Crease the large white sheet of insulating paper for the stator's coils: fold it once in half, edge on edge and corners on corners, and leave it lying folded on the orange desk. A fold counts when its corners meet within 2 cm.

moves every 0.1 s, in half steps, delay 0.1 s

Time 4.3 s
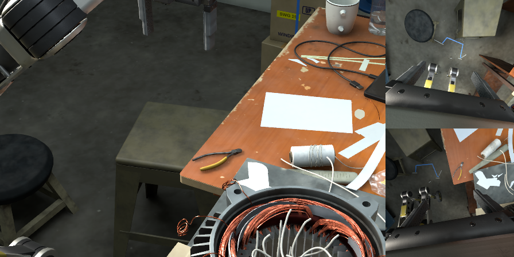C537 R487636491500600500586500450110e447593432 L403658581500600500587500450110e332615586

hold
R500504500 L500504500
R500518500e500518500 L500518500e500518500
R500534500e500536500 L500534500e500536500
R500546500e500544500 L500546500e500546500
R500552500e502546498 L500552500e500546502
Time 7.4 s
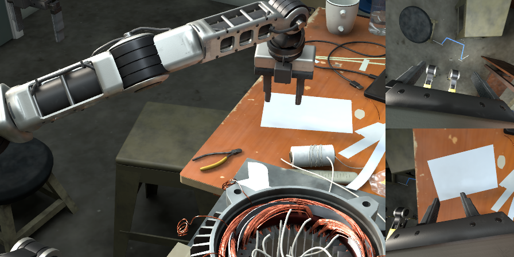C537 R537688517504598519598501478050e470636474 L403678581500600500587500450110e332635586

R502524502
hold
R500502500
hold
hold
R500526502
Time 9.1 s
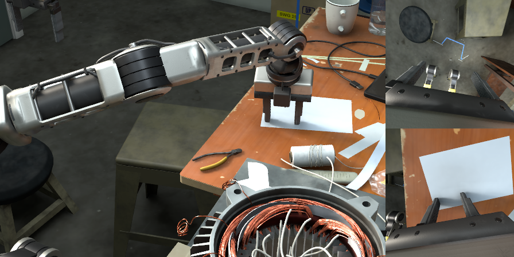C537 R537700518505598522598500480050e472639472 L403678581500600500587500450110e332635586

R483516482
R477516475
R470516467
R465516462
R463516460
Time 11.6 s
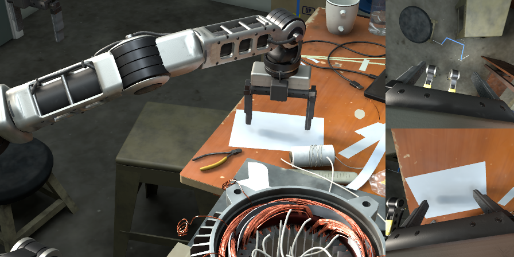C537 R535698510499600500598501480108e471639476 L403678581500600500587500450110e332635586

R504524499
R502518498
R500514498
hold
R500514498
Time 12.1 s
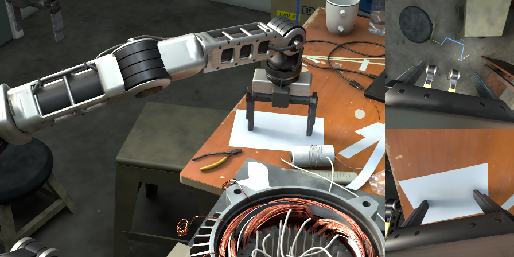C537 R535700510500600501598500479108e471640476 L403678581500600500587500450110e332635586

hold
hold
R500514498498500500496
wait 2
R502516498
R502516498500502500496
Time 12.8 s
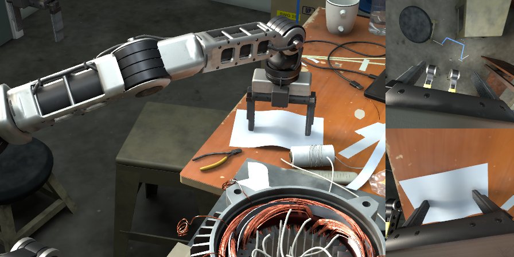C537 R535700510500600500598500480104e471640476 L403678581500600500587500450110e332635586

hold
hold
hold
R501516496500500500494
hold
hold
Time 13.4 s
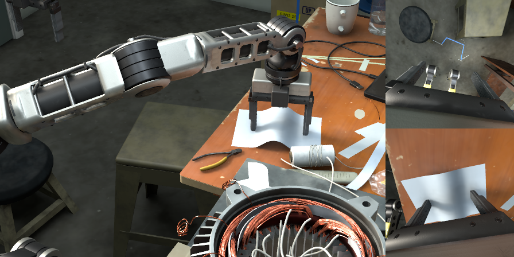C537 R535700510500600501598500479095e471640476 L403678581500600500587500450110e332635586

hold
R503516496498500502493
hold
hold
hold
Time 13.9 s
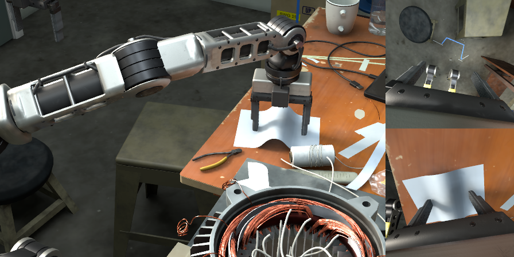C537 R535700510500600500598500479088e471640477 L403678581500600500587500450110e332635586

R501516496500500500491
hold
R501516496
hold
R501516496498500502493
hold
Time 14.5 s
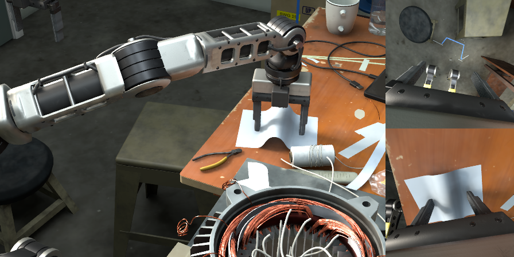C537 R535700510500600501598500479073e471640477 L403678581500600500587500450110e332635586

hold
hold
R501516496500500500491
hold
hold
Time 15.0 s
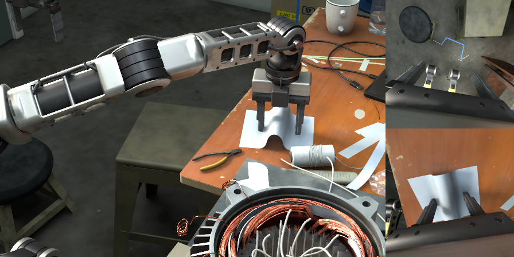C537 R535700510500600501598500480064e471640476 L403678581500600500587500450110e332635586

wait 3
R501514496498500502521
hold
R500512498500500500523
R501508496
R501504496500502500506
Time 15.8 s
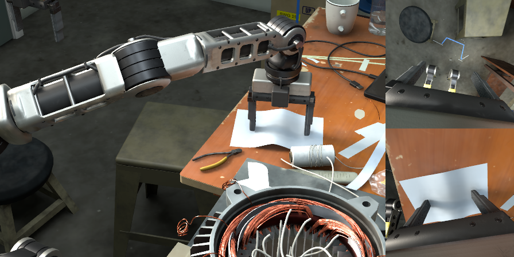C537 R535700510500600501598500480104e471640476 L403678581500600500587500450110e332635586

R500496498
R500486498
R500478500
R500480500
R500488500
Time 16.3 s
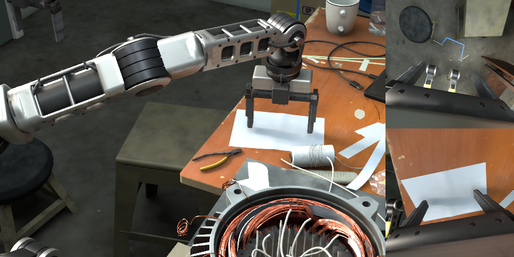C537 R535697510500600500598500479110e471638476 L403678581500600500587500450110e332635586

R500494500
hold
hold
hold
R504512501500498500500
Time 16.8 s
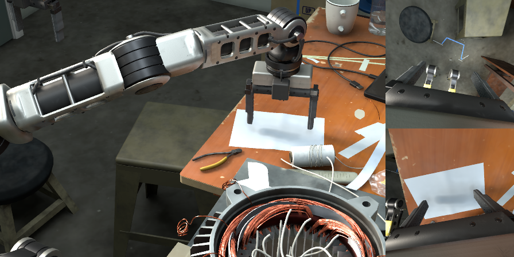C537 R535696510500600500598500479110e471638476 L403678581500600500587500450110e332635586

R506522501
R504524501
R500520500
R500518500
R500514500
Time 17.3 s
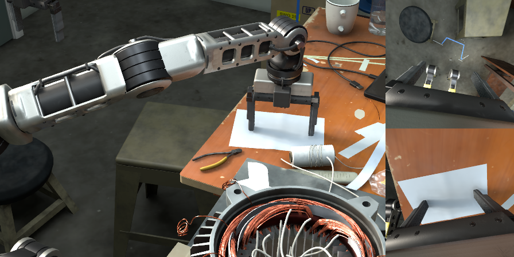C537 R536700510500600501598500480110e471640477 L403678581500600500587500450110e332635586

R500516500
R500516500498500500495 L502502500
hold
hold
R502516498500500500500
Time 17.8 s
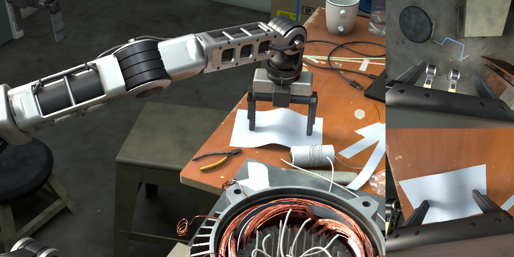C537 R535700510500600500598500480105e472641477 L403678581500600500587500450110e332635586

R502516498500500500497
hold
R502516498500500500493
hold
R502516498498500500493
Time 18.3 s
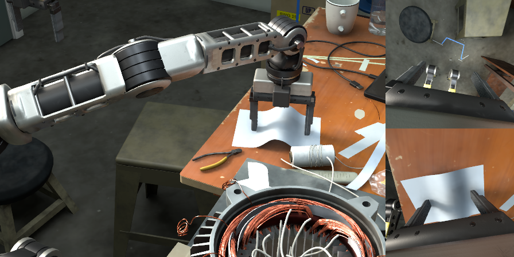C537 R536700510500600501598500480096e472641477 L403678581500600500587500450110e332635586

hold
R502516498500500500490
R502516498500500500490
R502516498500500500493
hold
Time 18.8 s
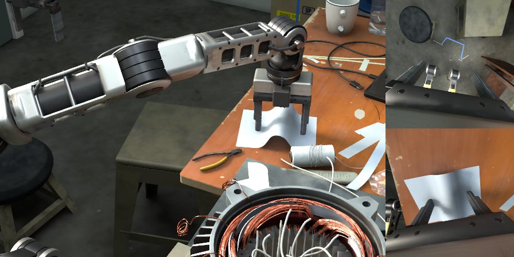C537 R536700510500600501598500480074e472641477 L403678581500600500587500450110e332635586

R502516498498500500492
hold
hold
R503516496500500500500
hold
hold
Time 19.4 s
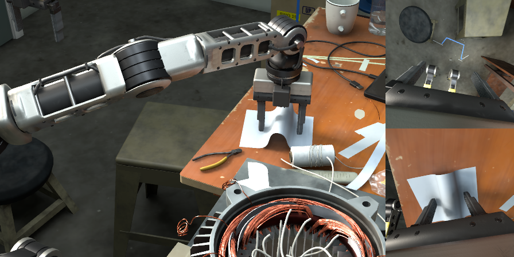C537 R536700510500600500598500480066e472641477 L403678581500600500587500450110e332635586

hold
R503514496498500500520
R503512496498500500540
R500510498
R500506500500500500504
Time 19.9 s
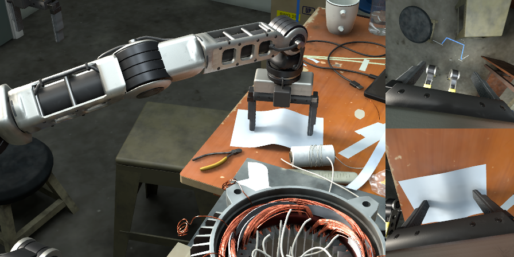C537 R536700510500600500598500480106e472641477 L403678581500600500587500450110e332635586

R500500500
R502490498
R500482498
R500478500
R500484500
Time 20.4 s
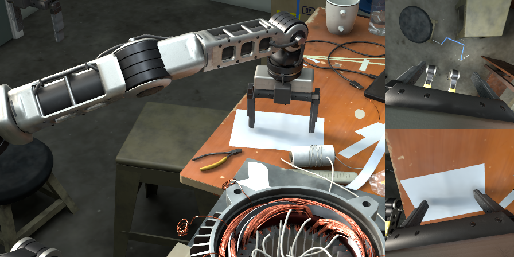C537 R536698510500600500598500480110e471640477 L403678581500600500587500450110e332635586

R500490502
hold
hold
hold
R500512500
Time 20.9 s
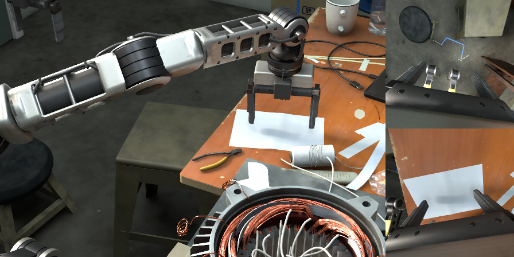C537 R536696510500600500598500480110e471639478 L403678581500600500587500450110e332635586

R500524500
R500526500
R500520500
R500516498
R500514498
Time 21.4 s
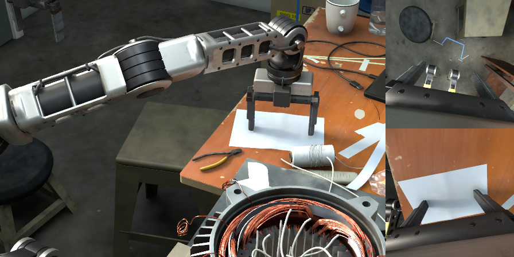C537 R536700510500600500598500480110e472641477 L403678581500600500587500450110e332635586

R500516498
R500516498498498500494
hold
hold
R502516498500500500500
R502516498500500500491
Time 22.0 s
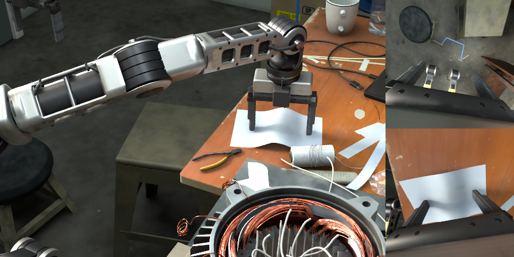C537 R535700510500600500598500481104e472641477 L403678581500600500587500450110e332635586

hold
R500516498498500500490
hold
R503516496500500500490
hold
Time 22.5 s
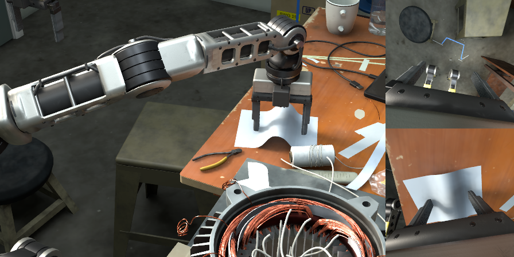C537 R535700510500600500598500481086e472641477 L403678581500600500587500450110e332635586

R503516496498500500490
R502516498498500500490
R502516498498500500492
hold
R503516496
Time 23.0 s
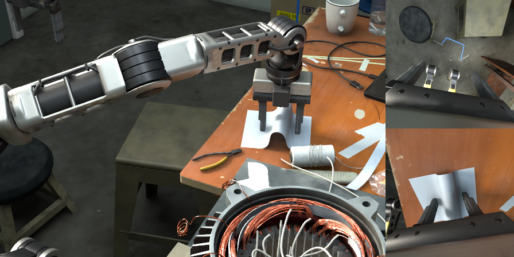C537 R535700510500600500598500481059e472641477 L403678581500600500587500450110e332635586

hold
R503516496500500500524
R503514496
R502512498498500500536
R502510498
R500506500500500500504
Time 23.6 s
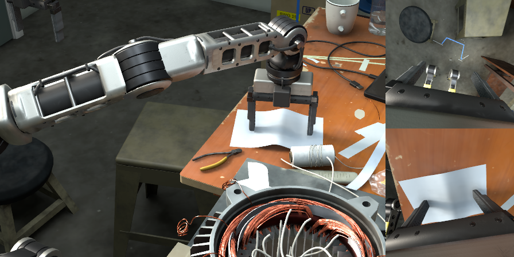C537 R536700510500600500598500481106e472641477 L403678581500600500587500450110e332635586

R500500498500500500500
R500490498
R500482500
R500478502
R500484500
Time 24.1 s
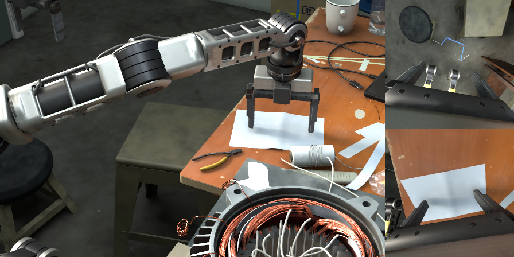C537 R536698510500600500598500481110e471640477 L403678581500600500587500450110e332635586

R502490500
hold
hold
hold
R500512500
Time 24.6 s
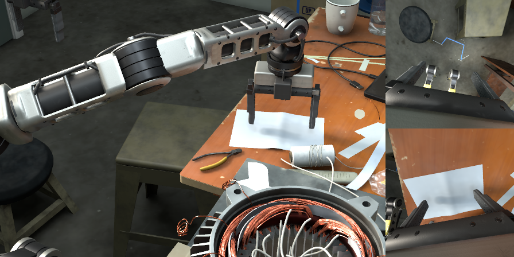C537 R536696510500600500598500481110e471640478 L403678581500600500587500450110e332635586

R500522500
R500524498
R500520500e501500504
R500516500
R500514500
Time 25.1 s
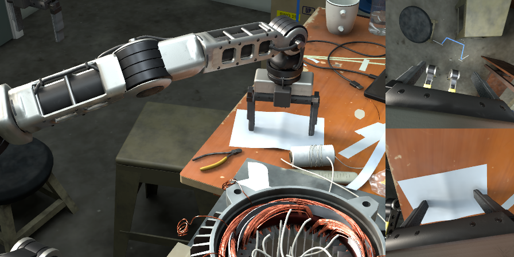C537 R536700510500600500598500481110e471640477 L403678581500600500587500450110e332635586

R502516500
R502516500500500500493
hold
hold
hold
R500516498498500500490
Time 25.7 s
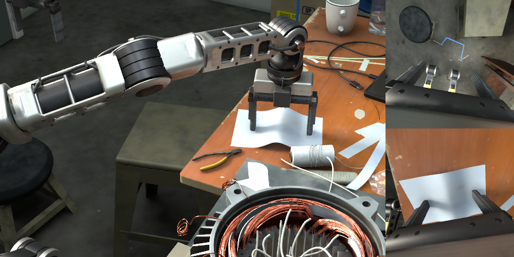C537 R536700510500600501598500481103e471641478 L403678581500600500587500450110e332635586

hold
R502516498500500500490
hold
R502516498500500500490
R502516498498500500490
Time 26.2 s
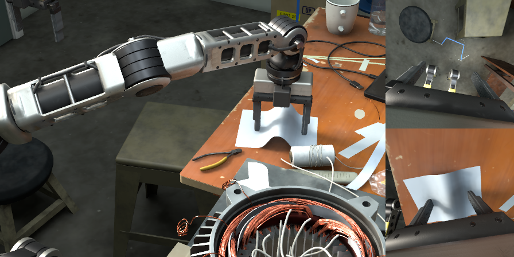C537 R536700510500600501598500481075e471640478 L403678581500600500587500450110e332635586

R502516498498500500497
hold
R503516496500500500490
hold
R503516496500500500491
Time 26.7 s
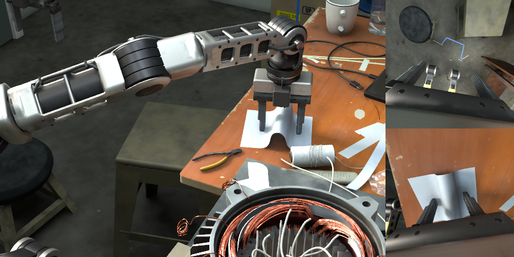C537 R536700510500600501598500481063e471640478 L403678581500600500587500450110e332635586

hold
hold
hold
R502516498498500500527
R502514498
R500512498498500502532
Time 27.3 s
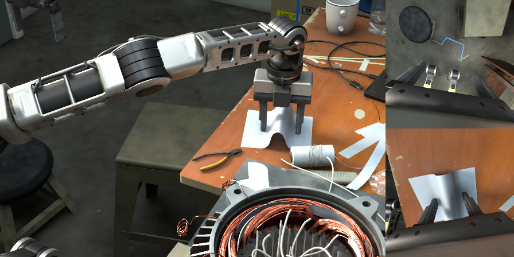C537 R536700510500600500598500481081e471640478 L403678581500600500587500450110e332635586

R500510498
R502506498500500500504
R502500498
R500490498
R500482498
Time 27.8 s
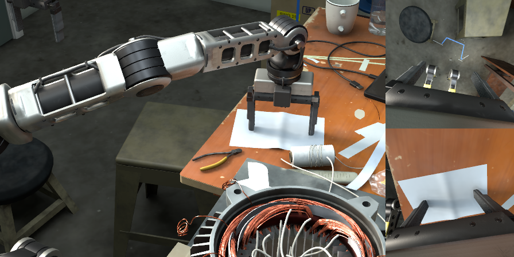C537 R536700510500600500598500480110e471640478 L403678581500600500587500450110e332635586

R500478500
R500484502
R500490502
hold
hold
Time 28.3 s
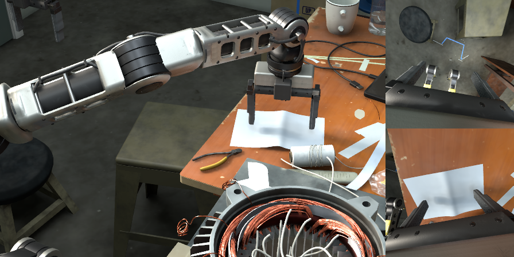C537 R536696510500600500598500481110e471639478 L403678581500600500587500450110e332635586

hold
R492504500
R481508502
R485512503
R496520501
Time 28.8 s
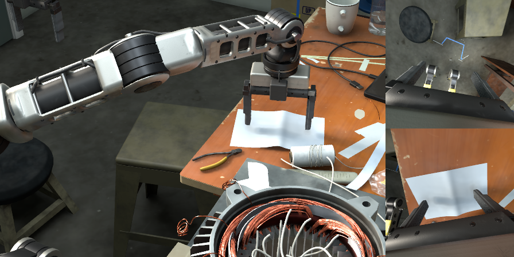C537 R533697510500600500598500481110e471637476 L403678581500600500587500450110e332635586

R500526498
R500526500
R500516500
R500516500500500500490
R500516500500500500490
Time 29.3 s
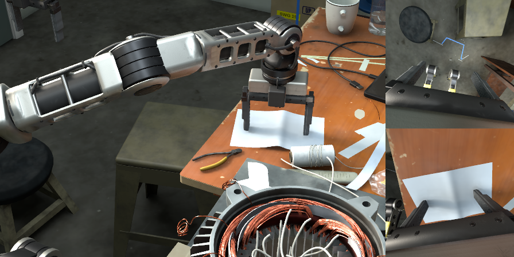C537 R533700510500600500598500481108e471638475 L403678581500600500587500450110e332635586

hold
hold
R500516498498500500490
R500516498498500500490
R502516498
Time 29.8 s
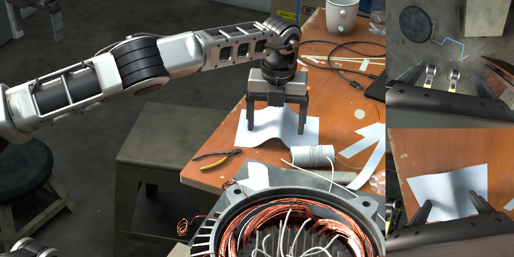C537 R533700511500600500598500481090e471638475 L403678581500600500587500450110e332635586

hold
R502516498500502500490
R502516498500502500490
R502516498500500500490
R502516498500500500490
hold
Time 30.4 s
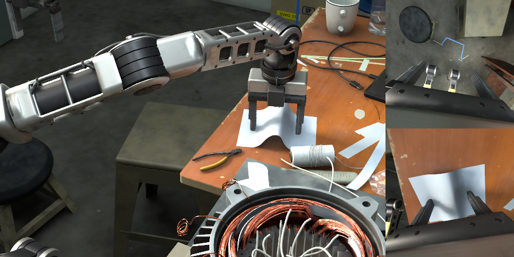C537 R533700511500600501598500480071e471638475 L403678581500600500587500450110e332635586

hold
R502514498498500500494
R502508498
R503500496500500500492
R502494498500500500500
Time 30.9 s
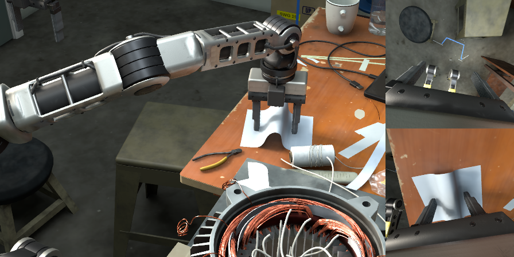C537 R533700511500600500598500480058e471638475 L403678581500600500587500450110e332635586

R500488500500500500493
R500484502
R500484500500500500493
R500482500
R500482500500500500493
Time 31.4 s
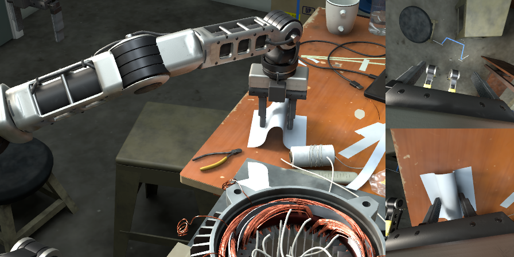C537 R533697510500600500598500480044e471636475 L403678581500600500587500450110e332635586

R500484500
R500484500500500500493
R500484500
R500484500500500500491
R500486500
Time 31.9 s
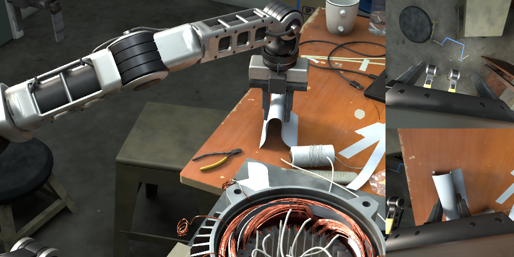C537 R533693510500600500598500480030e470635475 L403678581500600500587500450110e332635586

R500488500500500500490
R500490500500500500490
R500492500
hold
hold
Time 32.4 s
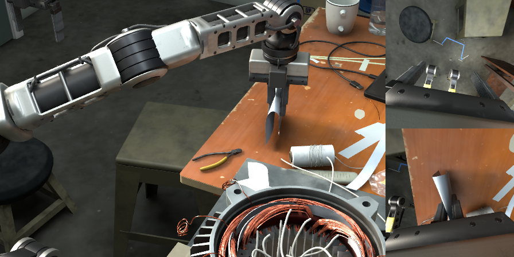C537 R533689510500600500598500480011e470635476 L403678581500600500587500450110e332635586

R500500500500500500494
R500500500500500500494
hold
hold
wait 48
R509496498497500485500
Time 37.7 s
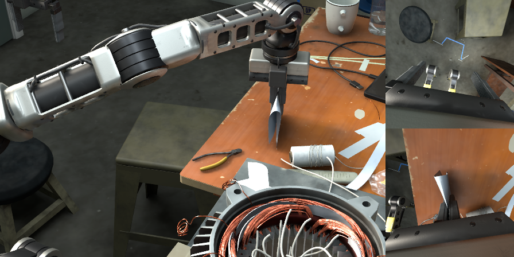C537 R533689510500600500598500480002e470635476 L403678581500600500587500450110e332635586

R519494496494500470500
R524492495493500464500
R527498495491500464500e484464478
R527500495493500464500
R523502497493500464500
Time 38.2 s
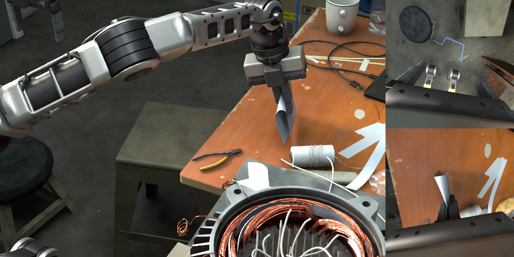C537 R539688509528596494594471481002e467627469 L403678581500600500587500450110e332635586

R515506497493500466500
R506510499494500468500
R496514499496500471500
R487518502495500474500e490486498
R481520504497500485500e500502490
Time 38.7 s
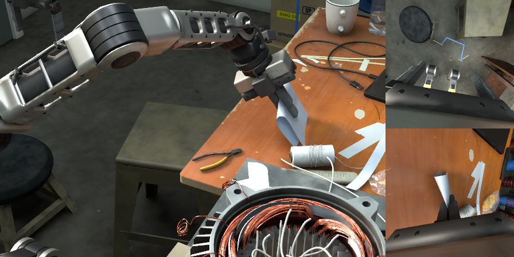C537 R540692509557581488580442484002e463619467 L403678581500600500587500450110e332635586

R478522506e505508485
R477520503e504504491
R479518504e500500498
R487510502
hold
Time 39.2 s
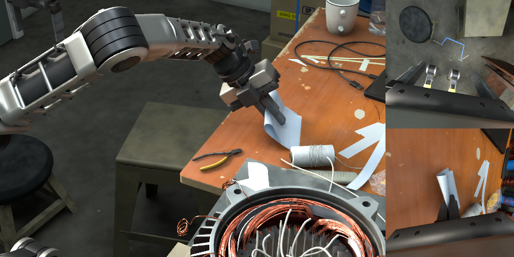C537 R535696510559580488578440484002e463620465 L403678581500600500587500450110e332635586

R500500500
hold
R500500500500500500520
R506496499
R511492498500500500540
R513490497500500500528
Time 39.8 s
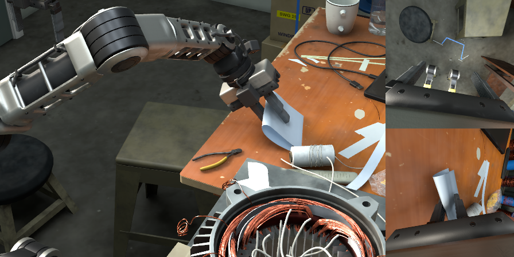C537 R536696510559580488578440484037e463620465 L403678581500600500587500450110e332635586

R513490497500500500528
R506488499
R494492501
R478494506500500502500
R466500507501500504500
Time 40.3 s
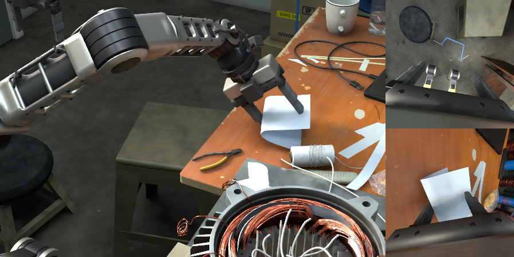C537 R536693510558580488579441484070e463619464 L403678581500600500587500450110e332635586

R460502508500500508500
R458504508502500513494
R457504510504500519500
R458502508505500526484
R458494506506500530500
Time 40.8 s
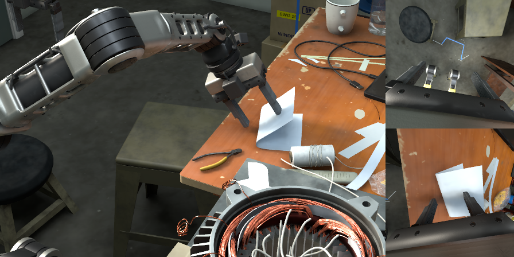C537 R525694512548587490585451483051e462618462 L403678581500600500587500450110e332635586

R461488502507500534480
R470482496507500536500
R479480492507500536483
R490484490507500536500
R498490489507500534487
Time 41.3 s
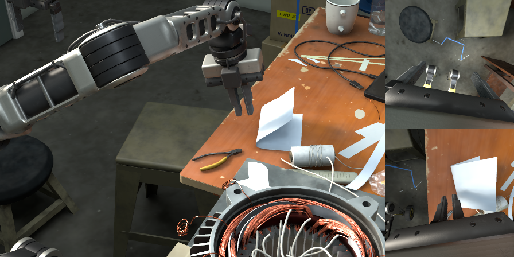C537 R517689511515599497597485481013e465623457 L403678581500600500587500450110e332635586

R502498492505500527500
R503502496503500517500
R502504498502500509500
R500502498
hold
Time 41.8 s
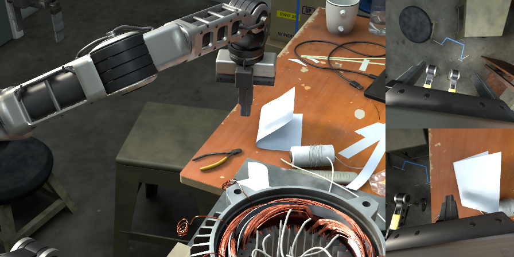C537 R517689510499600501598501481000e467627459 L403678581500600500587500450110e332635586

hold
R519504487
R535512477498498500500
R535526477
R524538484500498498500
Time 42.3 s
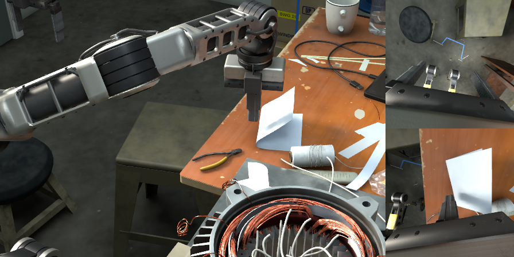C537 R522691506499600500598501481000e468628459 L403678581500600500587500450110e332635586

R512542492
R504542499
R500538502
R500530500
R500520498
